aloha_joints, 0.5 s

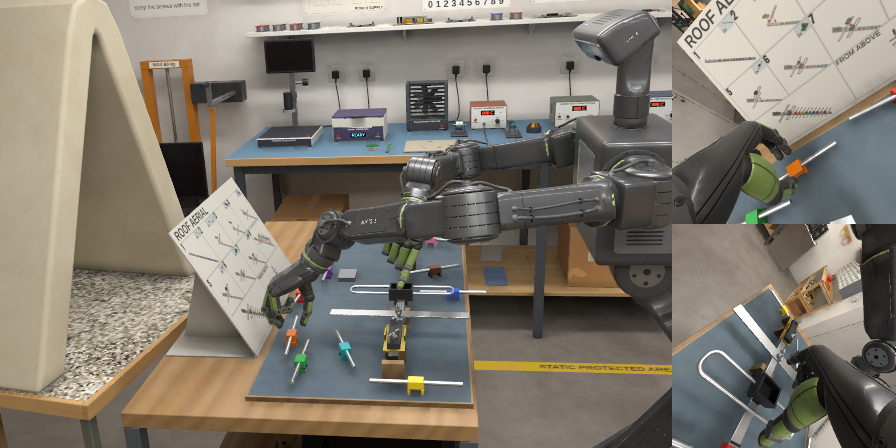R joints 76 24 -77 102 73 -60 -20, 472 48 113, 31 -1 -95, -1 100 -1, 71, tips 15 -12 123, 15 106 124, 6 43 76, -10 40 66, -21 39 60. L joints 92 24 -110 62 70 -48 54, 687 174 63, 0 -1 -100, -100 -6 0, 32, tips 15 -23 124, 24 -70 125, 6 -70 125, -10 -41 66, -21 -39 59. Torso joints 411. Base. Camera 378 1431 683, 15 -94 -31, -99 -14 -5
[1.610, 0.427, -1.912, 1.083, 1.225, -0.838, 0.950, 0.33, 0.015, -0.023, 0.124, 0.024, -0.070, 0.125, 0.006, -0.070, 0.125, -0.010, -0.041, 0.066, -0.021, -0.039, 0.059, 1.332, 0.417, -1.348, 1.773, 1.276, -1.042, -0.349, 0.74, 0.015, -0.012, 0.123, 0.015, 0.106, 0.124, 0.006, 0.043, 0.076, -0.010, 0.040, 0.066, -0.021, 0.039, 0.060, 0.411, 0.000, 0.000, 0.000]

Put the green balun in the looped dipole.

[1.611, 0.427, -1.912, 1.085, 1.224, -0.839, 0.951, 0.33, 0.015, -0.023, 0.124, 0.024, -0.070, 0.125, 0.006, -0.070, 0.125, -0.010, -0.041, 0.066, -0.021, -0.039, 0.059, 1.313, 0.523, -1.331, 1.863, 1.262, -1.053, -0.284, 0.47, 0.015, 0.005, 0.124, 0.015, 0.085, 0.126, 0.006, 0.044, 0.074, -0.010, 0.041, 0.065, -0.021, 0.039, 0.059, 0.411, 0.000, 0.000, 0.000]
